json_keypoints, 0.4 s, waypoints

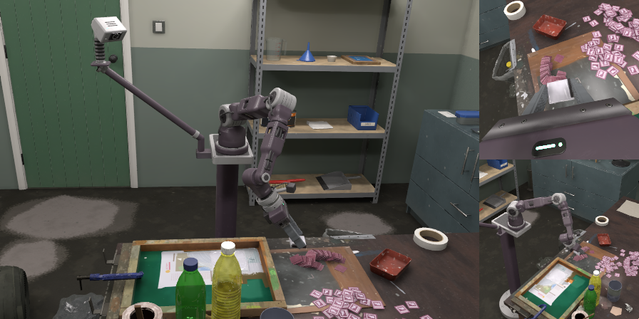R 527 174 98, 6 60 -80, 99 -10 0, 55. Camera 1698 -178 852, -92 12 -38, 12 99 4
{"arm": {"points": [520.2, 102.8, 193.9, 489.9, 178.3, 98.0, 564.6, 170.5, 97.7]}}

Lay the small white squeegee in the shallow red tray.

{"arm": {"points": [503.4, 274.0, 192.9, 499.9, 355.2, 97.8, 565.0, 326.8, 97.6]}}
